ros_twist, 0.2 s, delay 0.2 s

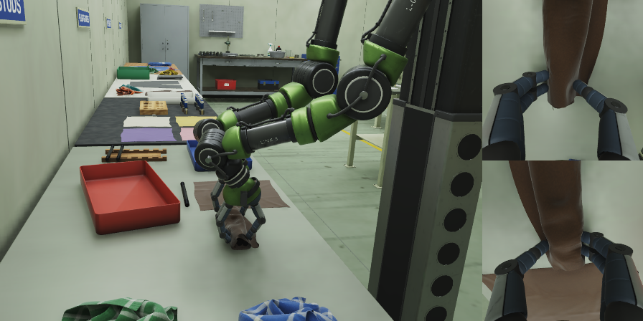R 383 -146 838, 1 9 -100, 100 -9 0, 42, tips 0 -29 145, 12 29 147, -12 30 147. L 396 14 844, -1 -9 -100, -100 9 0, 36, tips 0 24 145, 12 -28 146, -12 -29 147. Base. Camera 609 937 1316, -21 -93 -29, -98 21 4

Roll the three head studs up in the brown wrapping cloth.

right_twist: {linear: {x: 0.000, y: 0.000, z: 0.005}, angular: {x: 0.00, y: 0.00, z: 0.00}}
right_gripper: {position: 0.026}
right_thumb: {thumb_x: 0.000, thumb_y: 0.000, thumb_z: 0.000}
right_index: {index_x: 0.000, index_y: 0.000, index_z: 0.000}
right_middle: {middle_x: 0.000, middle_y: 0.000, middle_z: 0.000}
left_twist: {linear: {x: -0.004, y: -0.001, z: 0.005}, angular: {x: 0.00, y: 0.00, z: 0.00}}
left_gripper: {position: 0.020}
left_thumb: {thumb_x: 0.000, thumb_y: 0.000, thumb_z: 0.000}
left_index: {index_x: 0.000, index_y: 0.000, index_z: 0.000}
left_middle: {middle_x: 0.000, middle_y: 0.000, middle_z: 0.000}
cmd_vel: {linear: {x: 0.000, y: 0.000}, angular: {z: 0.00}}
